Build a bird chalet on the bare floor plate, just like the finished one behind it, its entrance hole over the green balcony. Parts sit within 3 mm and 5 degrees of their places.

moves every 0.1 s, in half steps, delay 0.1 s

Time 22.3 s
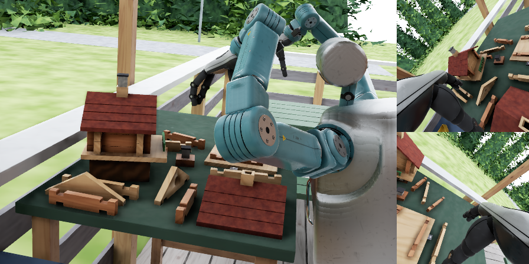C516 R567555652500600500416500555096t515488623i521606624m504606625e644544668 L516560517500600500584499445096t515512623i521394624m504394625e526559450

hold
R501494498 L501494498
R504482497e484502506 L504482497e492490507
R504466497502500501500e477496507 L504468497e489478510
R503454499e477484502 L503456499502500501500e490468513
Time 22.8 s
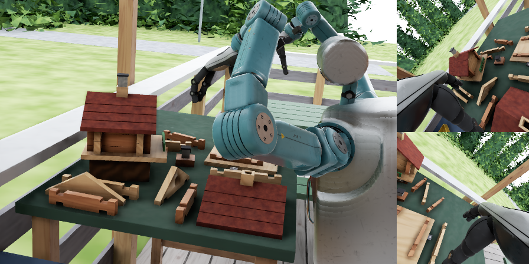C516 R568552651500600500416500555096t515488623i521606624m504606625e642544668 L517557517500600500584500445096t515512623i521394624m504394625e526558451

R503446499e478476496 L503446499e490460515
R500452500500500500500e483474494 L500452500e494460513
R500458500e489472495 L500456500e498462508
R500456500e490470493 L500456500e503458504
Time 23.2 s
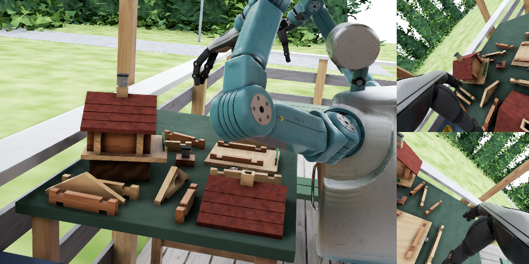C516 R568541651499600501416499555096t515488623i521606624m504606625e638539668 L517547517500600501584500445096t515512623i521394624m504394625e524551453

R500456500e490470493 L500456500e506458501
R497464501e492472494 L499462502e504462500
R497464501e490474493 L497462501e504462502
R497460501e486474493 L497460501e504460502
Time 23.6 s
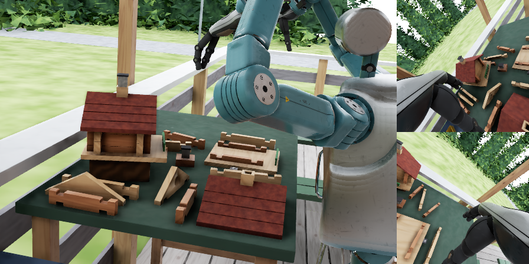C516 R568532651499600501416499555096t515488623i521606624m504606625e636532666 L517537517500600501584500445096t515512623i521394624m504394625e525542454

R497468501498500499500e486480493 L497468501498500499500e506462496
R496482503e488490497 L496482503e507472494
R496496503e487502498
L497500501
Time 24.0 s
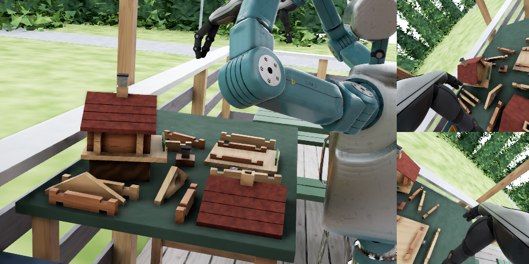C516 R568526652499600500416500555096t515488623i521606624m504606625e633528665 L517532517501600500584499445096t515512623i521394624m504394625e526534453

hold
hold
hold
B500500497
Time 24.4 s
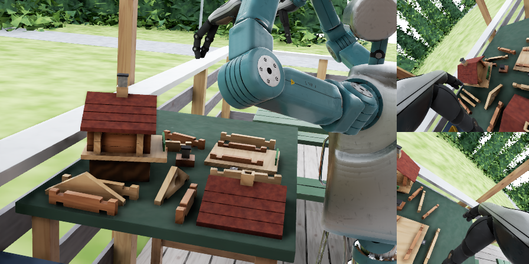C516 R567526652500600500416500555096t515488623i521606624m504606625e632529665 L516532517501600500584499445096t515512623i521394624m504394625e526534453

L499500502 B499501487
B498502472
B498502456
B497503444
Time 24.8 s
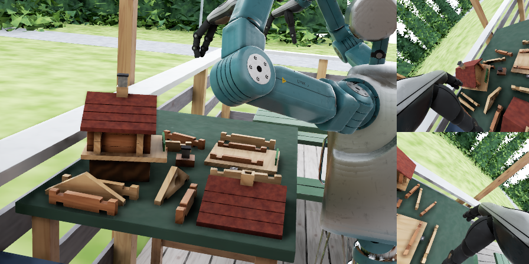C516 R575526655500600500420500560096t515488623i521606624m504606625e638529665 L516532524501600500580499440096t515512623i521394624m504394625e523534458

B496504437
B496504435
B497504437
B497503443
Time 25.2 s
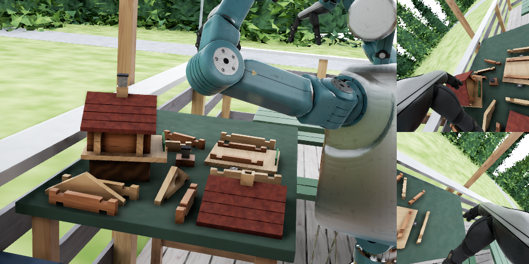C516 R600526663499600500433500574096t515488623i521606624m504606625e663529660 L516532546501600500567499426096t515512623i521394624m504394625e511534479

B498503454
B499502469
B499501485
hold
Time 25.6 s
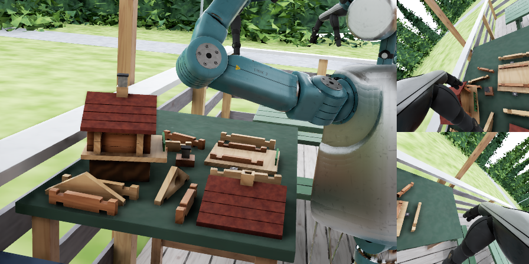C516 R617526665499600500443500582096t515488623i521606624m504606625e681529653 L519532559500600499557499418096t515512623i521394624m504394625e504534496

hold
R500500500
L500500500
hold
hold
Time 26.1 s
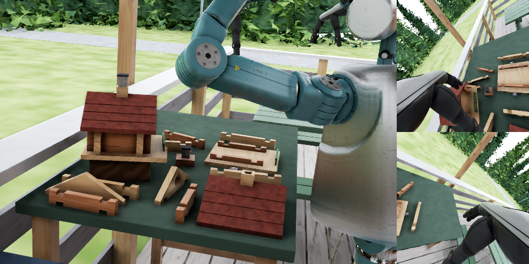C516 R617526665500600500443500582096t515488623i521606624m504606625e682529653 L519532559500600499557499418096t515512623i521394624m504394625e504534497

L500482500t500497501i500503501m500504500e504484500
L500462500t500491501i500509501m500509500e509468500
L500438496500504500500t500488501i500511501m500512500e517450497
L493424486500508500500t500488500i500512500m500512500e522444491
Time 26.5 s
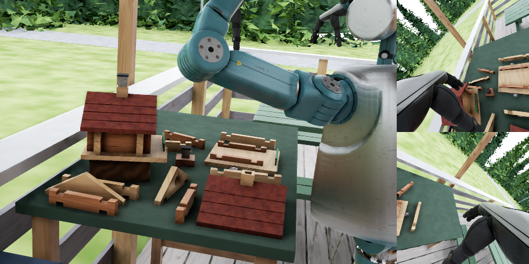C516 R617526665500600500443500582096t515488623i521606624m504606625e682529653 L519526559500600499556499417090t515506625i521401626m504400625e505531497

L476436462500514500500t500489500i500511500m500512500e521466470
L459464436500522500500t500488500i500511500m500512500e514500451
L448508427502526501500t500487500i500511500m500512500e504540440
L446546428502524501500t500488500i500511500m500512500
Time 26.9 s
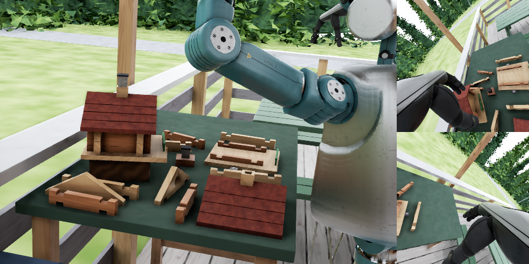C516 R617526665499600500443500582096t515488623i521606624m504606625e682529653 L513515549501600500545499411060t515491625i521416626m504416625e509524491

L445568434500520500500t500490500i500512500m500512500
L447574439497520501500t500491500i500511500m500510500
L447576444499518502500t500492500i500506500m500505500
L447580448500518500500t500497500i500503500m500503500
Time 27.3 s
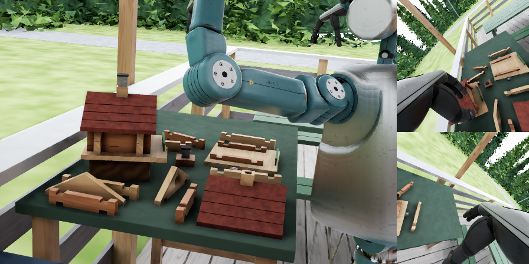C516 R617526665500600500443500582096t515488623i521606624m504606625e682529653 L501530535500600500530500405034t515478625i521430626m504430625e510540477

L445584452500518500500t500501500i500502500m500501500
L446584455499516502500t500497499i500504499m500503499e528554460
L446586459499516502500t500498500i500501500m500501500e525550470
L446586465500518500500i500499500e525542474
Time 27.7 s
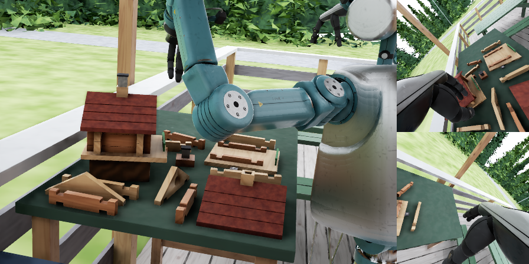C516 R617526665500600500443500582096t515488623i521606624m504606625e682529653 L489548525500600500518500402028t515476624i521433625m504432625e516554466

L444588469500518500500e520530481
L445590472499516502500e519524483
L443594480499516502500e511516490
L443592489499518502500e503510499
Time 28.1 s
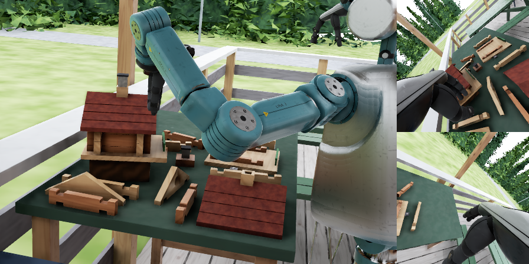C516 R617526665499600500443500582096t515488623i521606624m504606625e682529653 L477568518500600500505500400028t515475625i521432625m504432625e520561462

L444592498499518502500
L446592507499518502500
L447590523500518500500
L450588536502518501500
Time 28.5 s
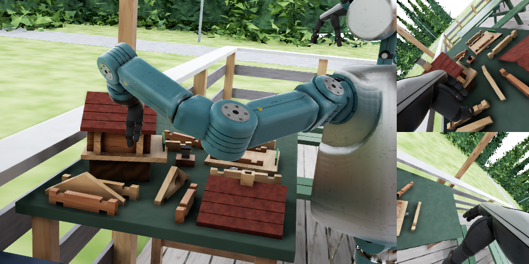C516 R617526665499600500443500582096t515488623i521606624m504606625e682529653 L465588519501600500491500400028t515475625i521432625m504432625e519561463

L462580544501516503500
L471570546499512502500
L483558536499508502500
L491548524
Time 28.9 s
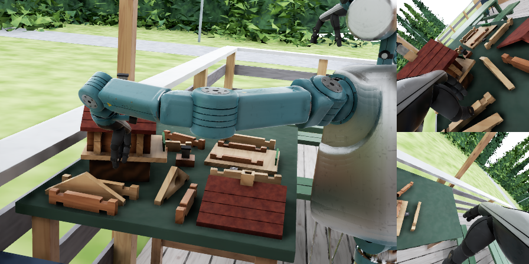C516 R617526665500600500443500582096t515488623i521606624m504606625e682529653 L457605527501600499480500402028t515475625i521432625m504432625e512555472

L497536512502502501500
L500522504
L502510501
hold
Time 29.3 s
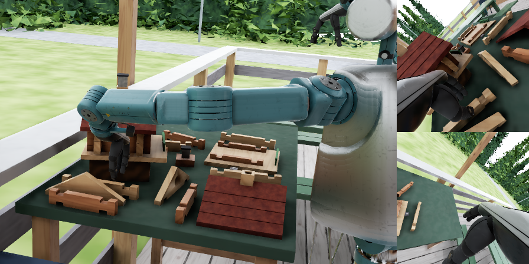C516 R617526665500600500443500582096t515488623i521606624m504606625e682529653 L456612529500600500479500402028t515475625i521432625m504432625e510554475

hold
hold
L500510500
L500524500
L500532500
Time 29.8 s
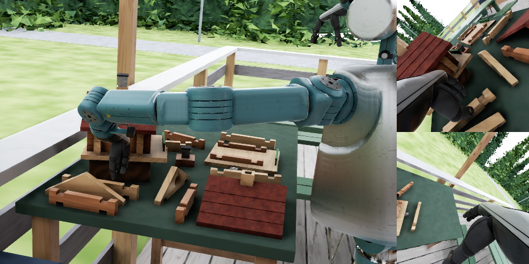C516 R617526665500600500443500582096t515488623i521606624m504606625e682529653 L457613529500600500479500402028t515475625i521432625m504432625e510554475

L500532500
L500524500
L500516500
hold
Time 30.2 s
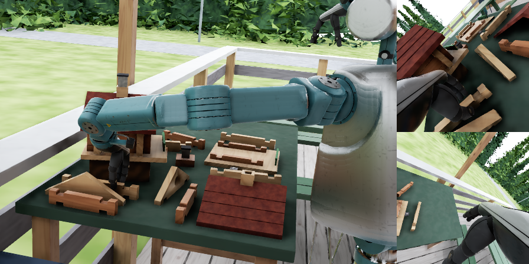C516 R617526665500600500443500582096t515488623i521606624m504606625e682529653 L456620529500600500479500402028t515475625i521432625m504432625e509554477

L500502500
hold
Lt500495500i500505500m500505500
hold
Lt500495500i500505500m500505500
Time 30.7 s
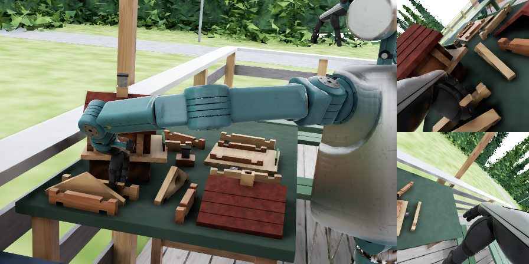C516 R617526665500600500443500582096t515488623i521606624m504606625e682529653 L457621529500600500479500402026t515474625i521433626m504433625e509554477

Lt500495500i500506500m500505500
Lt500495500i500505500m500505500
Lt499500500m500501500
Lt500495498i500503499m500501499
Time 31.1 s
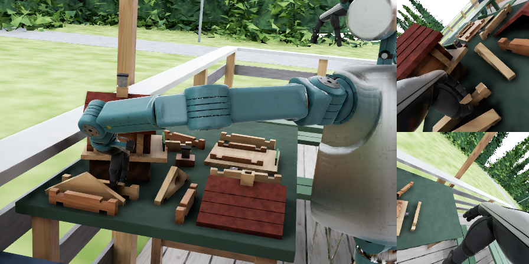C516 R617526665500600500443500582096t515488623i521606624m504606625e682529653 L457620529500600500479500402015t515469625i521439626m504439626e509554477

Lt501490497i500505498m500502498
Lt501486496i500507497m500504498
Lt501488496
Lt501488496i499508497
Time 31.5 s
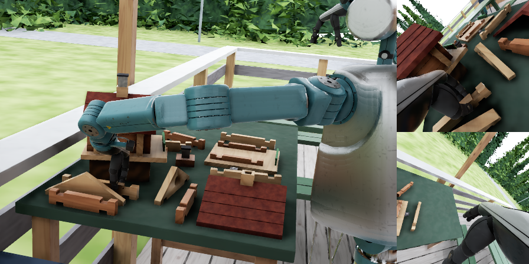C516 R617526665500600500443500582096t515488623i521606624m504606625e682529653 L457621529500600500479500402014t515468624i521439625m504439625e509554477

hold
hold
L500482500
L500462500
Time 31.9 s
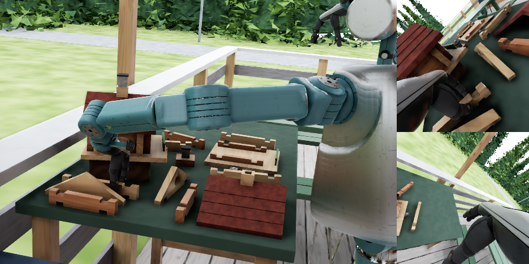C516 R617526665500600500443500582096t515488623i521606624m504606625e682529653 L457621529500600500479500402013t515468624i521439625m504439625e509554477

L503438499500498500500
L507416499500496500500
L513398500500492500500
L521388503500486500500
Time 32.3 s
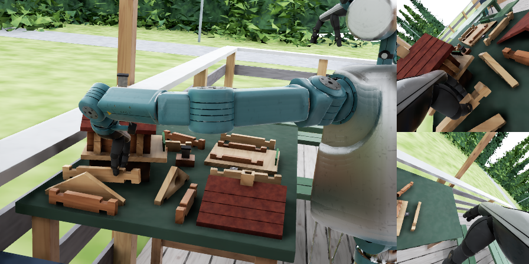C516 R617526665500600500443500582096t515488623i521606624m504606625e682529653 L457608529500600500480500402013t515468624i521440625m504439625e511554473

L531386506498478499500
L542390509498472499500
L557400516500466500500
L566410525501460498500
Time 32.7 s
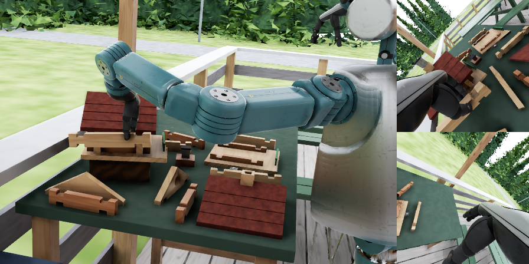C516 R617526665500600500443500582096t515488623i521606624m504606625e682529653 L464583531500600500495500400013t515468624i521440625m504439625e515555468

L573426533501458498500
L576442541501456498500
L577456548501454498500
L579466553501454498500
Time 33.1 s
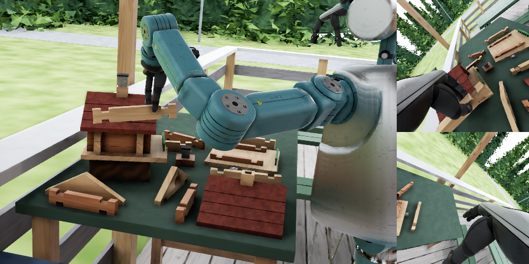C516 R617526665500600500443500582096t515488623i521606624m504606625e682529653 L479567537499600499527500404013t515468624i521440625m504439625e517556464

L582476561501456498500
L582486570501456498500
L583494577501456498500
L584500584501456498500
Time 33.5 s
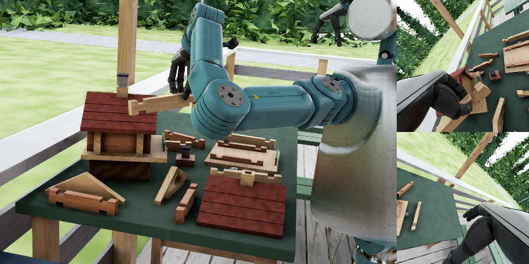C516 R617526665500600500443500582096t515488623i521606624m504606625e682529653 L497561550499600499557500418013t515468624i521440625m504439625e514551469

L581506590501460498500e459428605
L578510592501462498500e468420620
L571514593501464498500e482420635
L566520598501466498500
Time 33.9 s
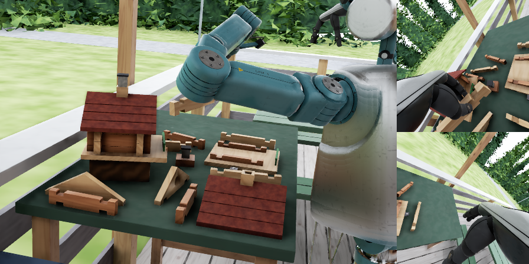C516 R617526665500600500443500582096t515488623i521606624m504606625e682529653 L514562569500600499579499439013t515468624i521440625m504439625e505537491

L563524601501470498500
L559530603501474498500e526454645
L550532605501476498500e539458632
L543534605502478501500e545476623
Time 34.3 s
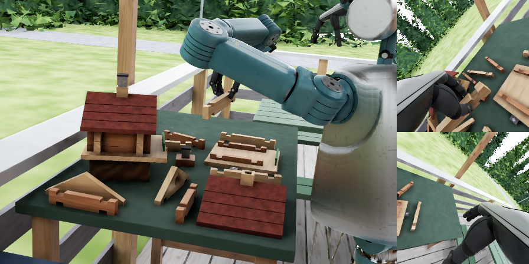C516 R617526665500600500443500582096t515488623i521606624m504606625e682529653 L528568591501600498591498459013t515468624i521440625m504439625e506524523

L536538606502482501500e548498618
L528544609503486499500e550516610
L517550608503488499500e546528595
L508558604500492500500e546538586
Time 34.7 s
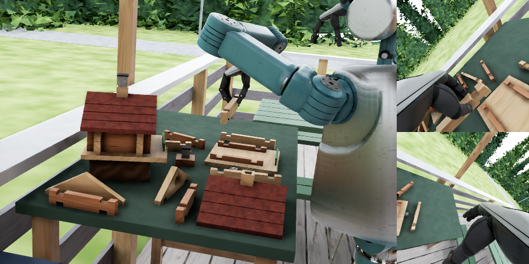C516 R617526665500600500443500582096t515488623i521606624m504606625e682529653 L536576615501600499596499473013t515468624i521440625m504439625e517522549

L497568594501494498500e542544571
L488578581503496499500
L483580558
L485578535
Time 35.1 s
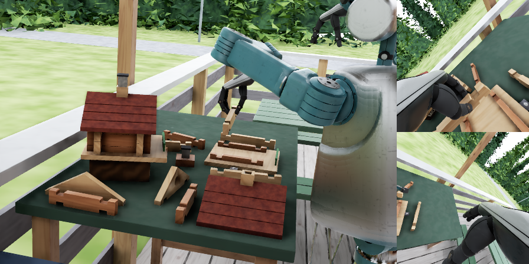C516 R617526665500600500443500582096t515488623i521606624m504606625e681529653 L536591635502600498598498479013t515468624i521440625m504439625e526532566

L488568516
L492556507
L496538503
L498522499
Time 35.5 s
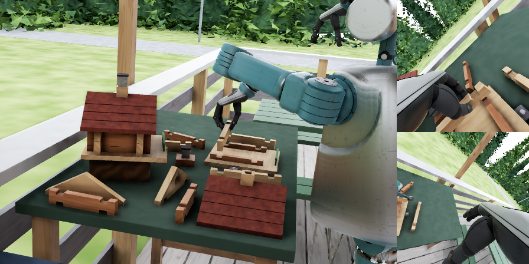C516 R617526665500600500443500582096t515488623i521606624m504606625e681529653 L534606640501600499598498478013t515468624i521440625m504439625e527541570

hold
L500502500
hold
L500500500
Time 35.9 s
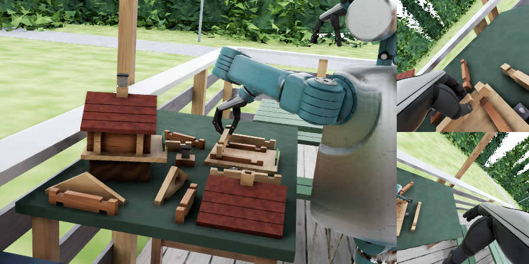C516 R617526665500600500443500582096t515488623i521606624m504606625e681529653 L534609640501600499598498478013t515468624i521440625m504439625e527543570

L500500500499500502500
L500502500496500503500
L499506502491500505500
L499508502489500504500
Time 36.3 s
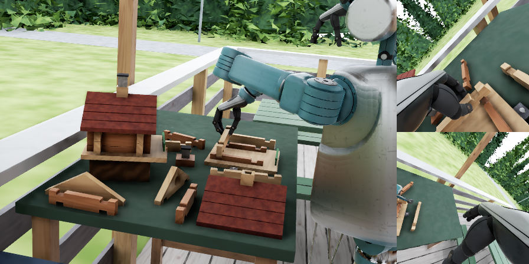C516 R617526665500600500443500582096t515488623i521606624m504606625e681529653 L534609640500600497598500478013t515468624i521440625m504439625e528543571

L502510501491500505500
L502510501491500505500
L501508503491500505500
L502508501
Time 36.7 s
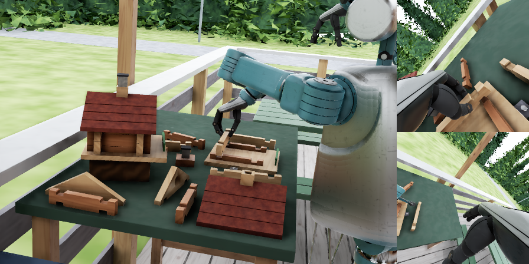C516 R617526665500600500443500582096t515488623i521606624m504606625e681529653 L534611640497599490598501478013t515468624i521440625m504439625e531545574

L500510500
L498510499
L500510500
L500510500
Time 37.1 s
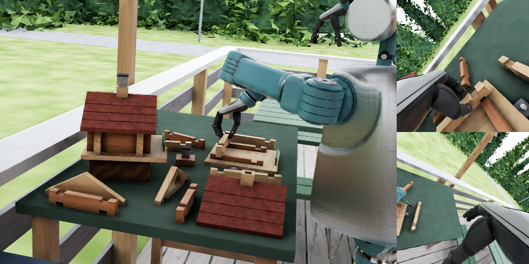C516 R617526665500600500443500582096t515488623i521606624m504606625e681529653 L534613640496599489598502478013t515468624i521440625m504439625e532546575

L500512500
L500512500t501489497m500505498
L500510500
L500510500
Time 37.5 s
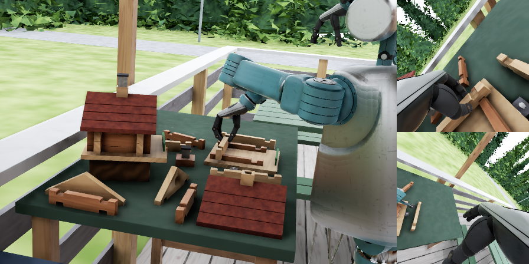C516 R617526665500600500443500582096t515488623i521606624m504606625e681529653 L534616640496599489598502478013t515468624i521440625m504439625e532548575

L500510500
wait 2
Lt501491498i500505499m500503499
L500500500t500497500i500502500m500501500
L500498500t500501500i500499500m500499500
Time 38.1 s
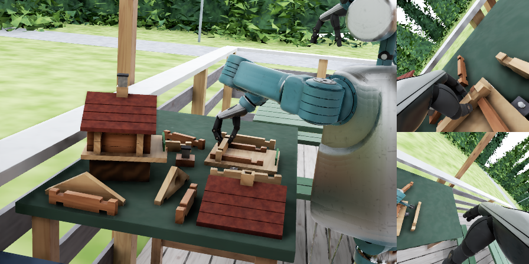C516 R617526665500600500443500582096t515488623i521606624m504606625e681529653 L534617640496599489598502478014t515468624i521440625m504439625e533549575

L500494500t500501500m500499500
L500480500t500502499i500498499m500498499
L497464501500502500500t500499500i500501500m500501500
L487456498500510500500t500502500i500498500m500498500
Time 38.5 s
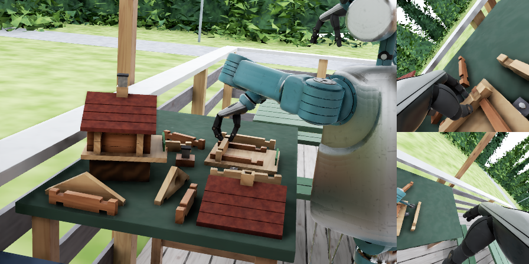C516 R617526665500600500443500582096t515488623i521606624m504606625e681529653 L534614640496599489598502478017t515470624i521438625m504438625e532548575

L478456496502520501500t500506500i500493500m500492500e472464471
L465464494503530499500i500492500
L457478493503536499500
L455490492504538497500t500502500
